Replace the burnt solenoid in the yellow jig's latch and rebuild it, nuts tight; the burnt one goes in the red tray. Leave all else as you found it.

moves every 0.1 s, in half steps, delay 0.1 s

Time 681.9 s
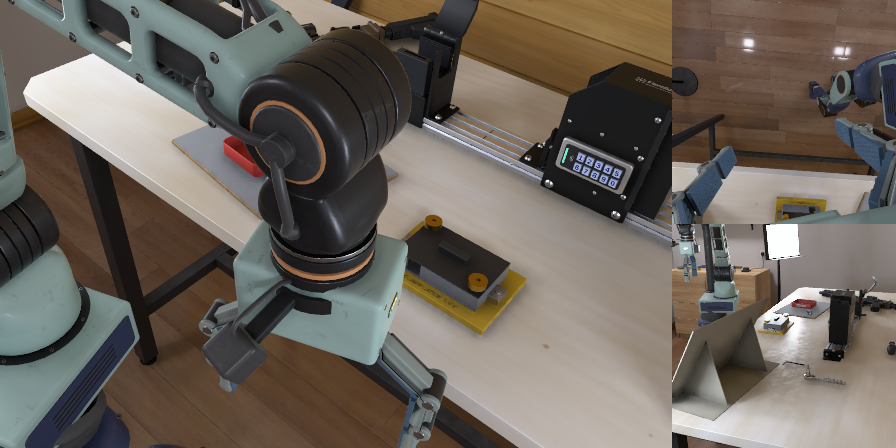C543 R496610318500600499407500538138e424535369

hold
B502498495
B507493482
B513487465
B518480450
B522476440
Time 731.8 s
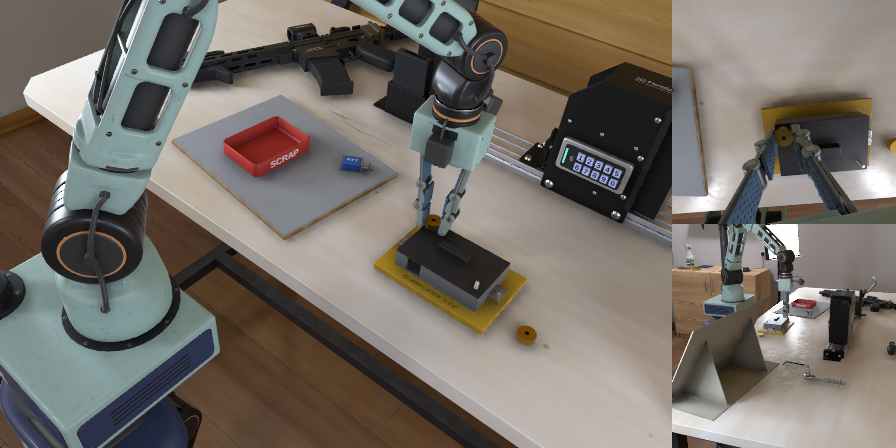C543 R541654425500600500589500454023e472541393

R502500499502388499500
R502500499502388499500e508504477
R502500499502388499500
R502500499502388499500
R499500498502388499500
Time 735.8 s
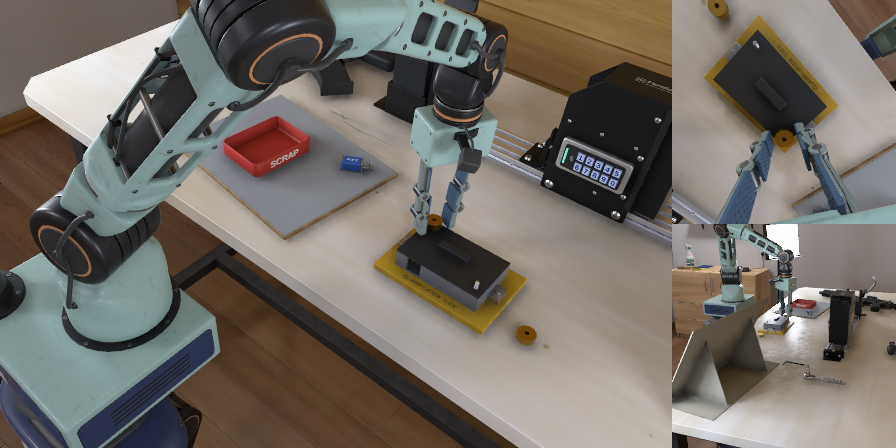C543 R542654425500600500401500487035e483548370

R500500500498612501500
R498500501498612501500e485486530
R500500500500610500500
R499500498500612500500
R500500500498612501500
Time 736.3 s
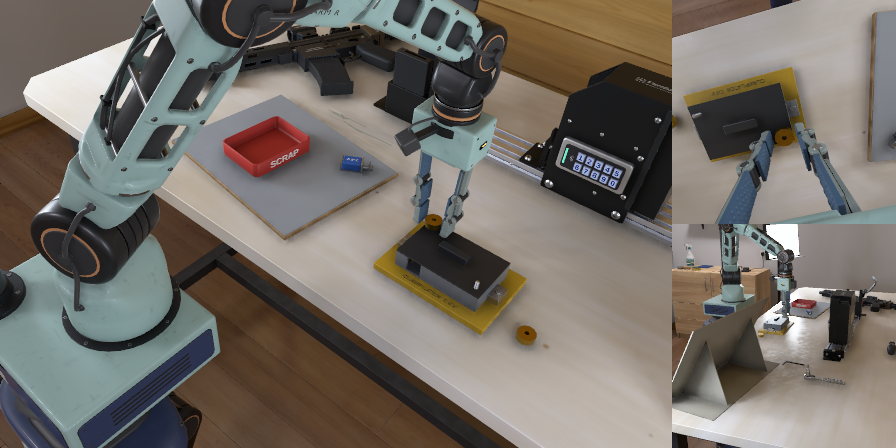C543 R542654425500600500440500580035e478544379

R501500502498612501500
R500500500500610500500e491494519
R500500500500610500500
R499500498500612500500
R501500502500612500500
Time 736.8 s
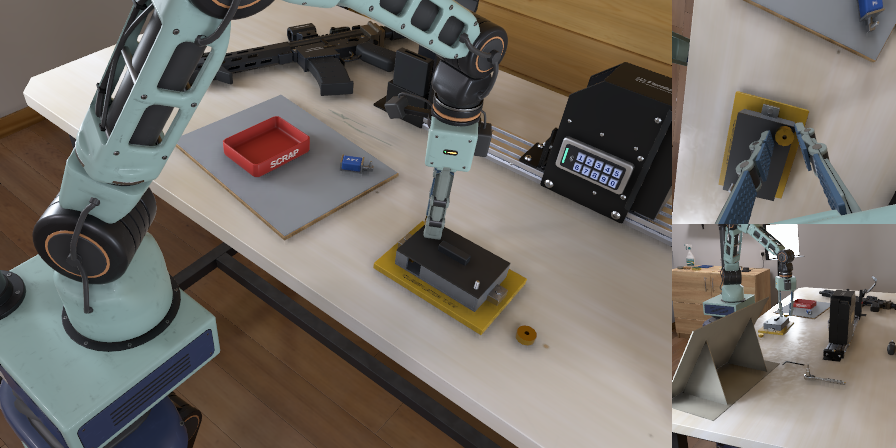C543 R542654425500600500541500591035e475542386

R500500500500610500500
R500500500498610501500e496498515
R500500500498610501500
R500500500500610500500
R500500500500612500500
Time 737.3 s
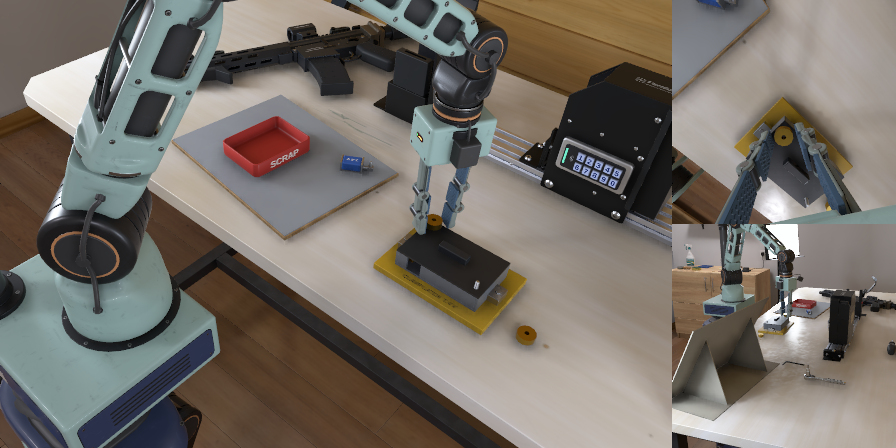C543 R542654425500600500599500510035e473541391

R500500500500612500500
R500500500498604501500
R500500500498564501500
R500500500500522500464
hold
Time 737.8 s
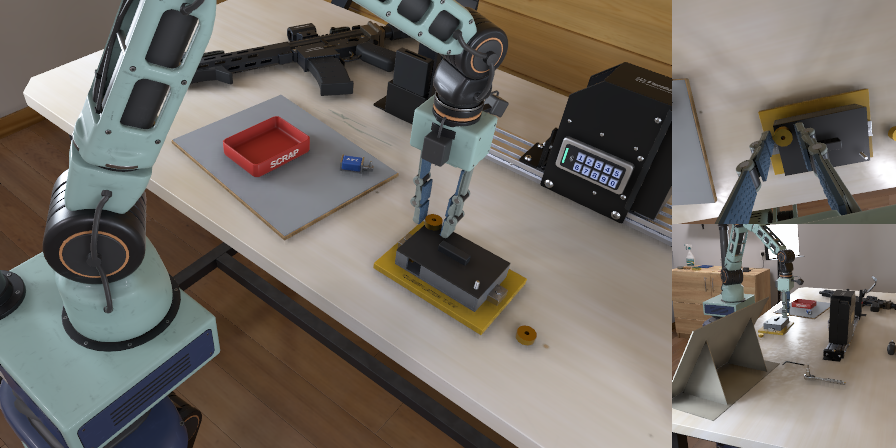C543 R542653425500600500575500434035e471541395

hold
hold
R502500499
hold
R502500499500492500500e503502492
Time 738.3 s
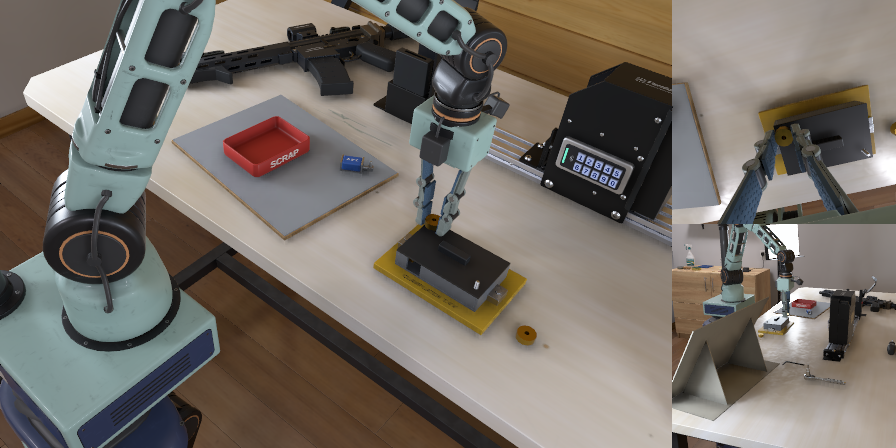C543 R541654425500600500575500434023e471541395

R502500499500452500500e504502485
R502500499500410500500
R502500499502392499500
R502500499502388499500
R502500499502388499500
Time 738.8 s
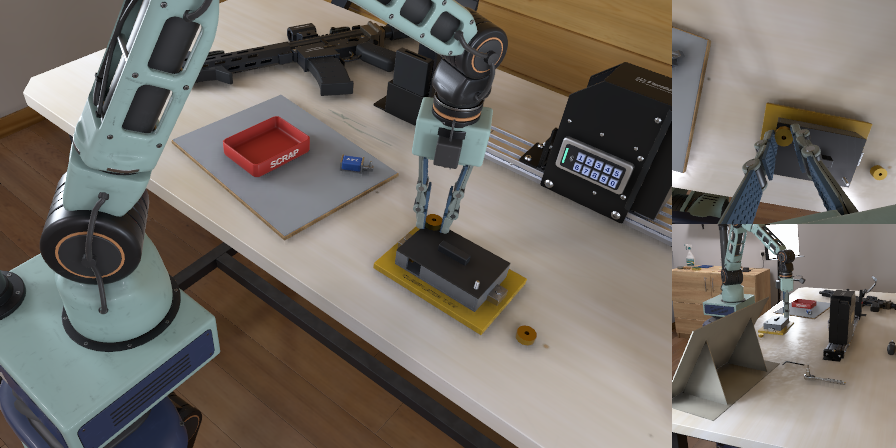C543 R541654425500600500600500495023e473542391

R502500499502388499500e510502476
R500500500502388499500
R500500500502390499500
R500500500502388499500
R499500498502388499500e509506475
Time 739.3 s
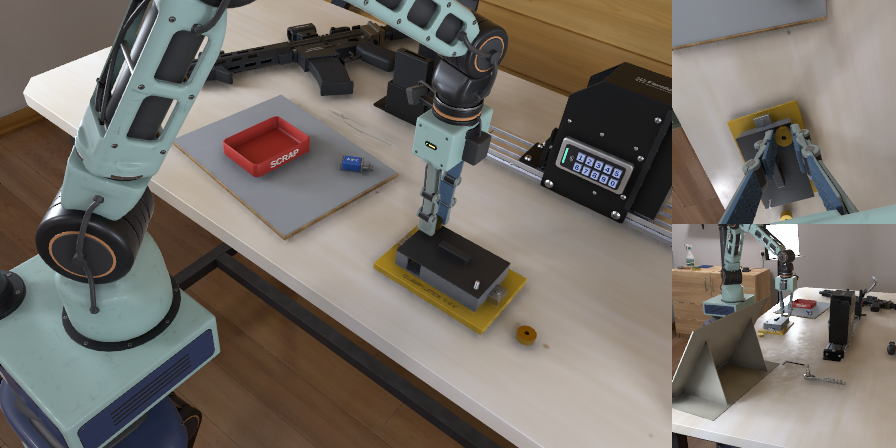C543 R542654425500600499562501578023e475542387

R499500498502390499500
R499498498503390501500
R499498498503388501500
R499498498502388499500e515510468
R499498498502390499500
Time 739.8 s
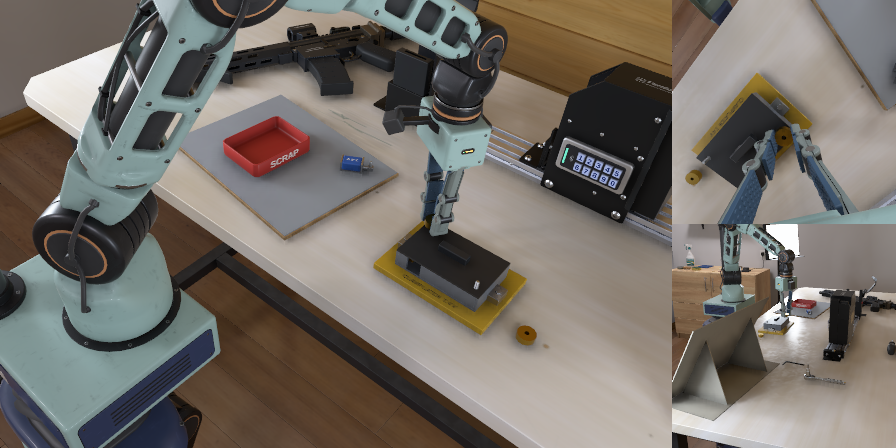C543 R542654426500600499452501588023e478545379

R499498498503390501500
R501498497503388501500
R501498497503388501500e519518464
R501498497502390499500
R501498497502390499500e520522461
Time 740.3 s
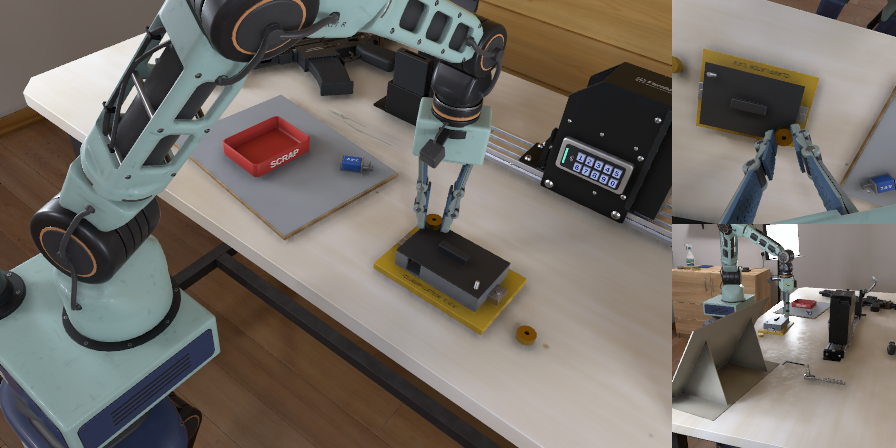C543 R541654426500600500400500502023e483548370

R501498497502390499500
R501498497502390499500
R501498497502388499500e525532461
R501496497502390499500
R501496497502390499500
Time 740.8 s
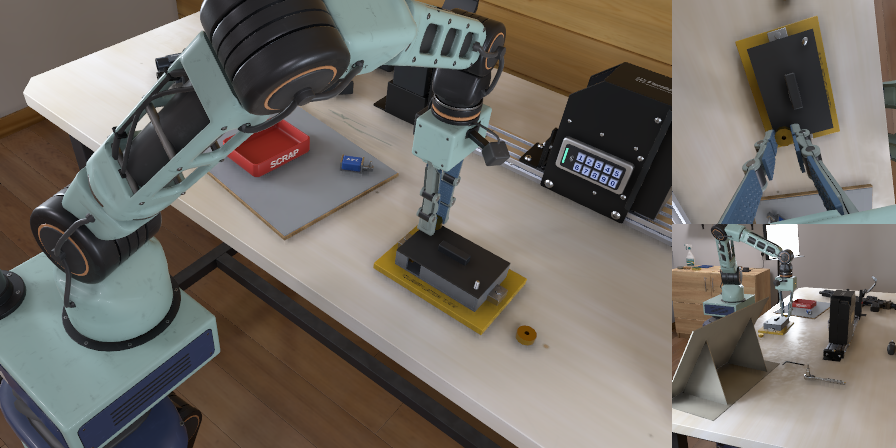C543 R541654426500600500441500419023e488555362

R501496497502396499500e524536464
R501496497502436499500
R501496497502478499500
hold
hold
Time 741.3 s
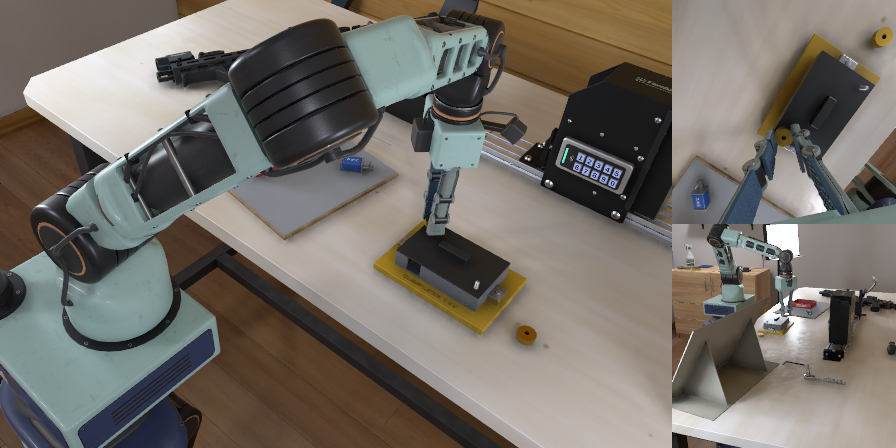C543 R541654426500600499507499400023e493561356

R501496497502500499512
hold
hold
R500498500500502500500
R501502502500510500500
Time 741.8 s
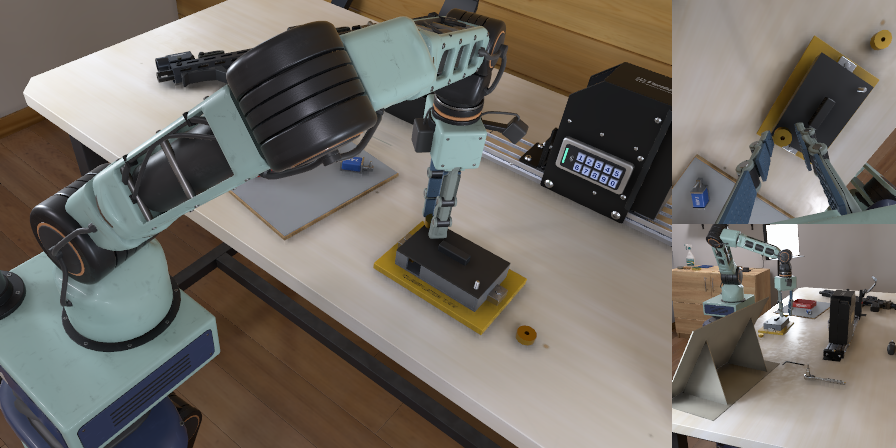C543 R542653425500600500508500400035e492561356

R500502500500548500500
R498500501499588503500
R499500503499608503500e477468534
R501500502500610500500
R499500498500610500500
